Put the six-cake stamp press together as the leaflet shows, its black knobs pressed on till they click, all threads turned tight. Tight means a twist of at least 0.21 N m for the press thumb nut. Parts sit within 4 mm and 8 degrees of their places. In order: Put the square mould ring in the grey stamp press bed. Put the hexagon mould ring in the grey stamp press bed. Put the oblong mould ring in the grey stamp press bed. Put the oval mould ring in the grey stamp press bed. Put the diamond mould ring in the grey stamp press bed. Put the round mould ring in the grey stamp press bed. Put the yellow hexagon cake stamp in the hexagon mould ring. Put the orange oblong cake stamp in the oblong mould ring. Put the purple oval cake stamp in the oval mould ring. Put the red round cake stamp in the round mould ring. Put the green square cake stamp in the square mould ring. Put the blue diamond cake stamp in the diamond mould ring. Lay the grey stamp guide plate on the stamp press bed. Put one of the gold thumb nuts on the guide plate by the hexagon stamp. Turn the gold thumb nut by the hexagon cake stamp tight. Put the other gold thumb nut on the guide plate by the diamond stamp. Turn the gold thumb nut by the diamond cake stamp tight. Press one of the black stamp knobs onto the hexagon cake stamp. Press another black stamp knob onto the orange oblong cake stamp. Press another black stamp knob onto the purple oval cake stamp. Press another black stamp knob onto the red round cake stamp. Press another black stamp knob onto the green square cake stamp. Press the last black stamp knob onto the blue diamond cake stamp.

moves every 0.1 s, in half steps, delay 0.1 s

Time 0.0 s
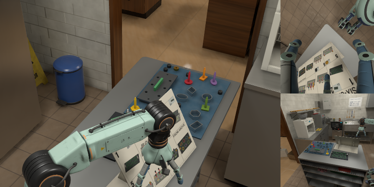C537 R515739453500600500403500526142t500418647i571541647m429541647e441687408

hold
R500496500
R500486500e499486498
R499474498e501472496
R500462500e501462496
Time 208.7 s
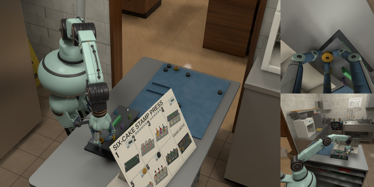C537 R461781535500600500521500598034t500475647i521512647m478513646e439700617

R500500500500510500500t500505500m504498500
R500500500500510500500t500503499i496498498m504498498
R500500500500514500500t500505498i493496497m507496497
R500500500500522500500t500503498i495497497m504498498
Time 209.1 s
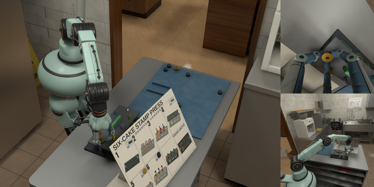C537 R461781535500600501529500596026t500479646i518510647m482510646e439700617

R500500500500542500500i495497498
R501500502500566500500t500504498i493497497m504497498
R501500502500586500500t500505498i492497497m505497498
R500500500500600500500t500506498m505497498
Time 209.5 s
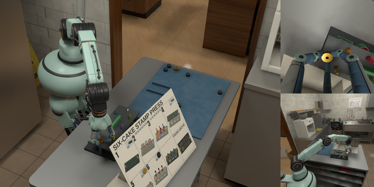C537 R461781535500600501569500572025t500479646i518509646m483510646e439700617

R500500500500606500500t500507497i491496496m507496497
R500500500500608500500t500508497i490495495m508496496
R501500502500608500500m508495496
R501500502500608500500
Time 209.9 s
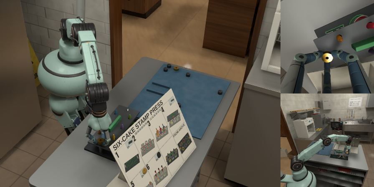C537 R461781535500600501600500510024t500480646i517510646m483510646e439700617

R501498502500608500500
R501498502500608500500m509496496
R503500501500608500500
R503500501500608500500
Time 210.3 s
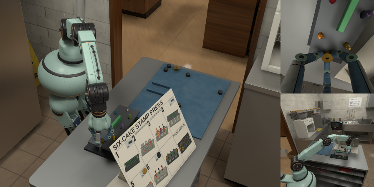C537 R461781535500600501576501435024t500480646i517510646m482509646e439700617

R503498501500608500500
R503498501498608501500
R503500501498606501500
R503500501499608498500
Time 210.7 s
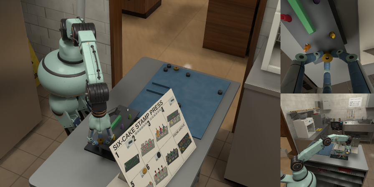C537 R461781535499600500504500400024t500480646i517510646m482510646e439700617

R503498501499608498500
R502498499500608500500
R502500499500608500500
R502500499498608501500
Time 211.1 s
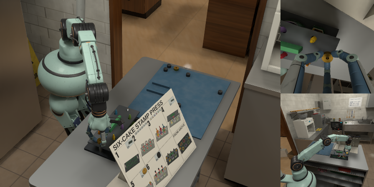C537 R461781535500600501423500436024t500480646i517510646m482510646e439700617

R502498499498608501500
R502498499500606500500
R502500499500608500500
R502500499498606501500
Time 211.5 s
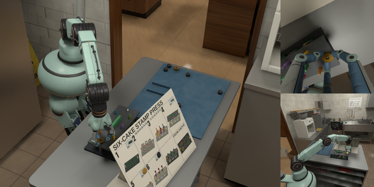C537 R461781535500600501401499512024t500481646i517510646m483510646e439700617

R502500499498608501500
R500500500500606500500
R500500500500596500500
R500500500500578500500
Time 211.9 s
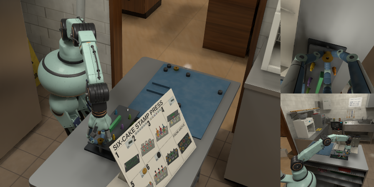C537 R461781535500600501437499578024t500481646i518510646m483510646e439700617

R500498500500544500500
R500500500500516500500t500505498i491495496m506496497
Rt500504498i493496497m505497498
hold
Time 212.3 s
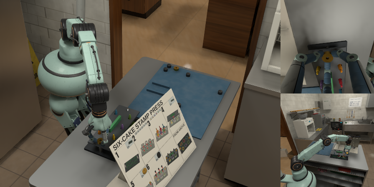C537 R461781535500600501454499589024t500480646i518510646m483510646e439700617

Rt500503499i494497498m504498499
R500498500t500501499i498499499m501499499
R500498500500498500500t500499500i501501500m499500500
R500498500500492500500t500497500i503502500m497502500
R500498500500484500500t500497500
R500498500500460500500
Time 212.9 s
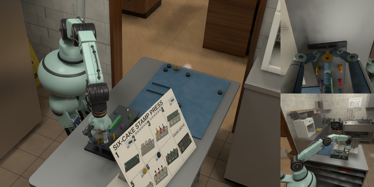C537 R461781535500600501452499588028t500478646i520511646m482511646e439700617

R500500500500434500500t500498500m498501500
R500500500500412500500i501501500
R500500500500400500500t500498500m498500500
R500500500500392500500t500499501m498500501
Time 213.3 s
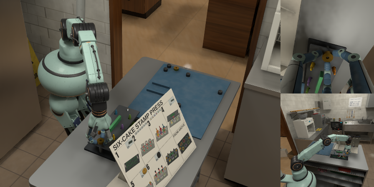C537 R461781535499600501413499549033t500476646i521512646m479513646e439700617

R500500500500392500500t500499501
R500500500500392500500i501500500
R500500500502392499500
R500500500502392499500
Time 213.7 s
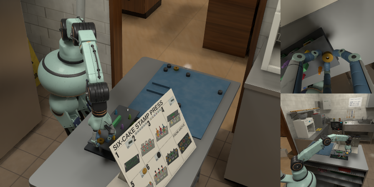C537 R461781535499600500405500470036t500474647i522513646m477513647e439700617

R500502500500392500500
R500500500500392500500
R500500500500390500500
R500500500500394500500
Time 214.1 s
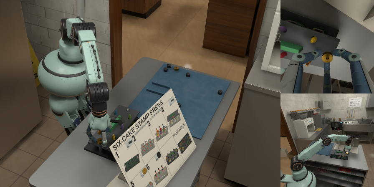C537 R461781535500600500457500410036t500474647i523513646m477513647e439700617

R500500500500392500500
R500500500503390501500
R500500500503392501500
R500500500500394500500
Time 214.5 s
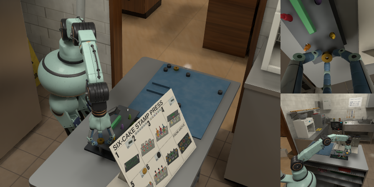C537 R461781535499600501537501407036t500474647i523513646m477513647e439700617

R500500500500394500500
R500500500500392500500
R500500500500392500500
R500500500500392500500
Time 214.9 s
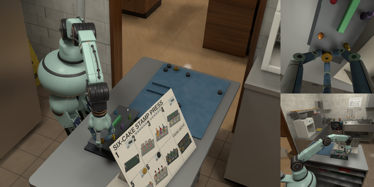C537 R461781535500600500589500454036t500474647i523513646m477513647e439700617

R500500500500390500500
R500500500500392500500
R500500500501392502500
R500500500501392502500
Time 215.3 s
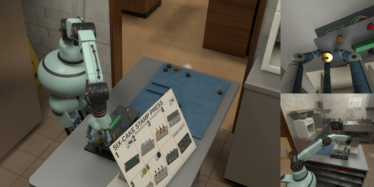C537 R461781535500600500591500542036t500474647i523513646m477513647e439700617

R500500500500394500500
R500500500500406500500
R500500500500424500500
R500500500500456500500
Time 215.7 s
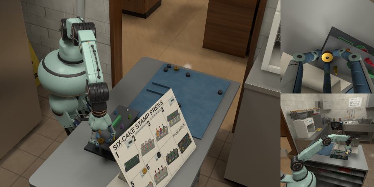C537 R461781535500600500544500590036t500474647i523513646m477513647e439700617

R500500500500484500500
hold
hold
R500500500500504500500t500506500i496498500m505498500
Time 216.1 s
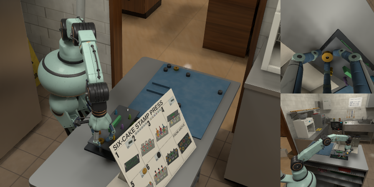C537 R461781535500600500525500597036t500474647i523513646m477513647e439700617

R500500500500508500500
R500500500500512500500t500506500i496498500m505497500
R500500500500512500500t500502500i496498500m505497500
R500500500500514500500i496498500
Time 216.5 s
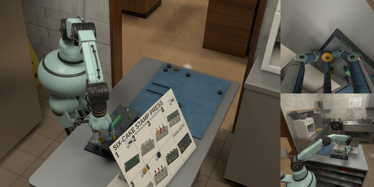C537 R461781535500600500532500595027t500479647i519511647m482511647e439700617

R501500502500520500500t500506498i495497498m505497498
R501500502500542500500t500514494i485492492m515491492
R500502500500564500500t500521489i477488485m523487485
R500500500500584500500i478488487m522488486
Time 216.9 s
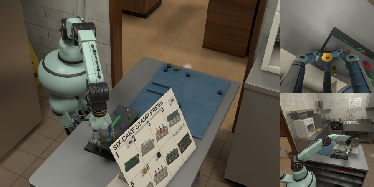C537 R461781535500600500554500584023t500480647i518510646m484509647e439700617

R501500502500598500500t500519490m520488487
R501500502500604500500t500520490i477487486m522488486
R501498502500606500500t500521489i476486485m523487485
R501498502500604500500
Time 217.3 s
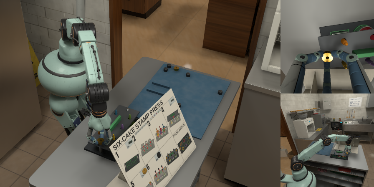C537 R461781535499600500597501526022t500481646i517510646m484508646e439700617

R501500504500606500500
R503498503499604498500
R503498503499606498500
R503498503500606500500
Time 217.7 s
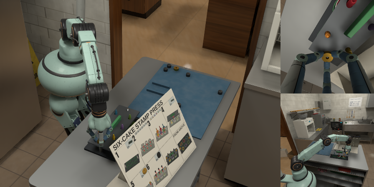C537 R461781535500600500586500449022t500481646i517510646m484508646e439700617

R503498501500604500500i478485485m524488484
R504500501500606500500
R504500501500604500500
R504498501497604499500
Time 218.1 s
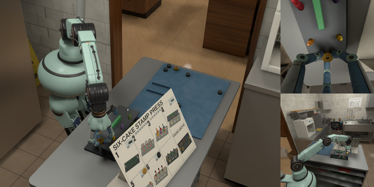C537 R461781535499600501524501403022t500481646i517510646m484508646e439701616

R504498501497604499500i477485485m525488484
R504498501500590500500
R504498499500576500500t500521489i477484484
R504498499498562501500i476484484m525487483
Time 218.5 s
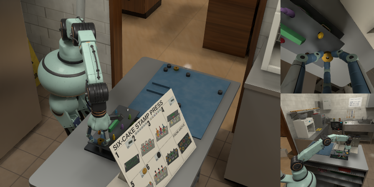C537 R461781535499600501460501408022t500481646i517510646m484509646e439700617

R504498499497552499500
R504498499499554498500
R504498499500560500500
R504498499500564500500
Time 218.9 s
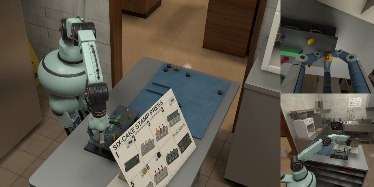C537 R461781535500600501421500439022t500481646i518510646m484509646e439700617

R504498499498564501500
R503498497498564501500
R503498497498566501500
R501498497499566498500
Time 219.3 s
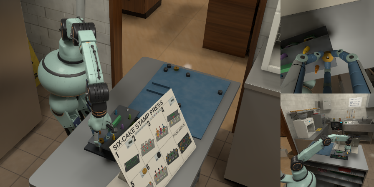C537 R461781535499600501401499484022t500481646i518509646m485510646e439700617

R501498497499564498500i474486484m523485484
R501498496498566501500
R501498496498566501500i472488483m520482485
R499498498500564500500i471490483m519480485
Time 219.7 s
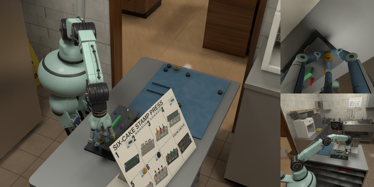C537 R461781535500600500405500532022t500482646i520505646m488514645e439700617

R499498498500564500500t500518491i473495486m516478487
R500498500500566500500t500520490i470497485m516475485
R500498500500564500500i470499485m515473485
R500498500500544500500t501519490i470501485m514472485
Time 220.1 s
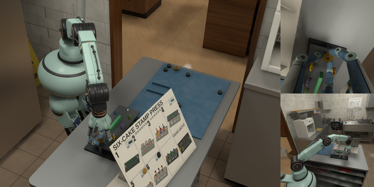C537 R461781535500600500427500568022t500482646i520502645m490516645e439700617

R500500500500492500500t501519490i470502486m512470485
Rt501519490i469504485m512469484
Rt501519490i469504486m512468484
R501500502
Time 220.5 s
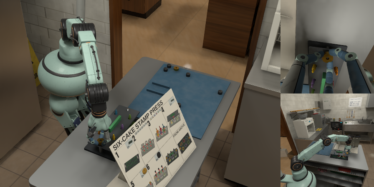C537 R461781535500600501432500573021t500482646i519503645m488515646e439700616

Rt501519490i470505486m513468484
Rt501516492i474503489m511474487
R501498502t500506498i490501497m506492497
Rt500499500i501500500m499500500
R501496502t500497500i502502500m497501500
R501494502t500495500i503503500m495501500
R501480502t500492499i505507500m491501500
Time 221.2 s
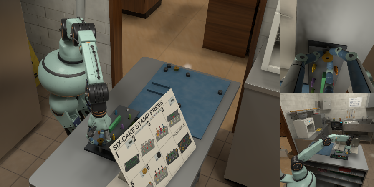C537 R461781535500600501432500573027t500479646i522503646m486517646e439700617

R501464504t500493500i506508501m491499501
R511452519i502509501m493498501
R525450540500498500500i500506501
R539460565500492500500i498503500m498498500
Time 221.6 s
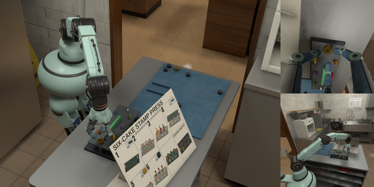C537 R464772539500600500432500573040t500472646i526513646m477515647e440692621

R550472582500484500500m499499500
R550484584501474502500i499500500
R549490580503468501500
R545496573502464499500
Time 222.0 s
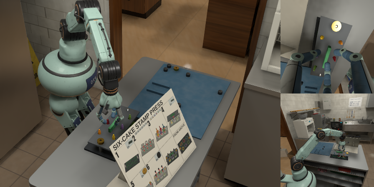C537 R473767555500600500422500563040t500472646i525514646m476514647e443680631

R539498565500464500500
R537498563500464500500
R537500563502464499500
R538502561502464499500
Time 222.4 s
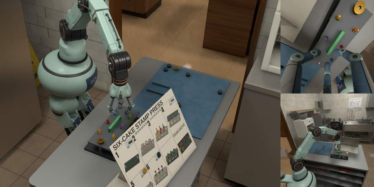C537 R482767570500600500408500539040t500472646i524514646m476514647e446671641

R538502561502464499500
R538502561500464500500
R536502561500464500500
R537504563500464500500
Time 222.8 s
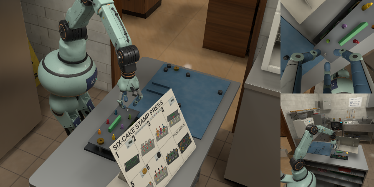C537 R491767585500600500400500509040t500472646i524514646m476514647e449665651

R537504563503464501500
R538504561503464501500
R538506561502464499500
R538506561500464500500
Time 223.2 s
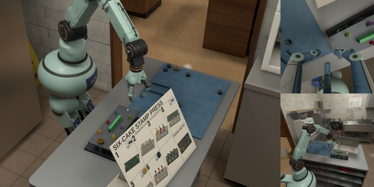C537 R499769599499600500402499481040t500472646i524514646m476514647e452663658

R536506561500464500500
R537506563502464499500
R538506561502466499500
R539508563500464500500
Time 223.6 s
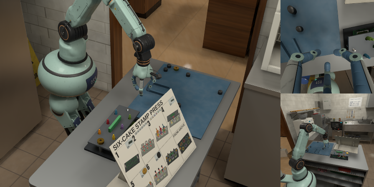C537 R507770613499600500410499455040t500472646i524514646m476514647e454661664

R539508563500464500500
R536506561502464499500
R536506561502464499500
R538508561502464499500
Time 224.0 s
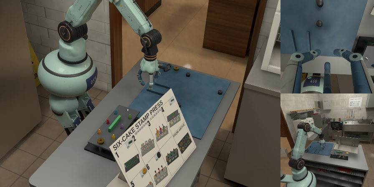C537 R515771627499600500426499432040t500472646i524514646m476514647e457660670

R539510563502464499500
R537510563500464500500
R536510561499464498500
R538510561501464497500
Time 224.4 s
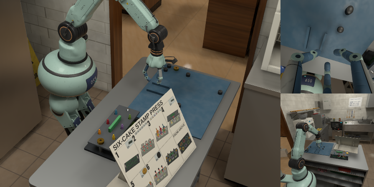C537 R522773639499600499445499417040t500472646i524514646m476514647e459661673

R538508561502464499500
R536510561500464500500
R536512561500464500500
R536512561502464499500
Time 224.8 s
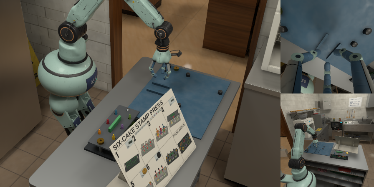C537 R531776654500600499473499404040t500472646i524514646m476514647e465662679

R536510561502466499500
R538510561500466500500
R539512563500464500500
R541514568502464499500
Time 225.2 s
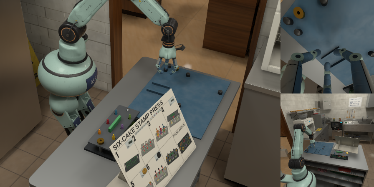C537 R538778666499600499496499400040t500472646i524514646m476514647e468664683

R545518575502466499500
R549520580502472499500
R550522582502478499500
R545522575499486498500
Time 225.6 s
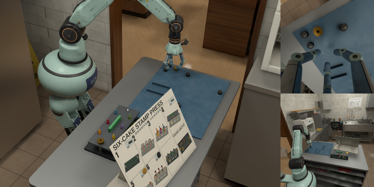C537 R548782683499600500520500402040t500472646i524514646m476514647e475669689

R536520560
R525518542
R516516526502500499500
R509510514
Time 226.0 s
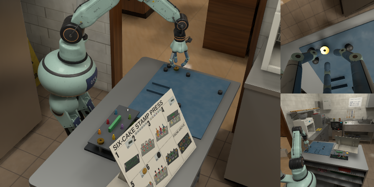C537 R555786695500600499524499403040t500472646i524514646m476514647e482675695

hold
hold
hold
hold
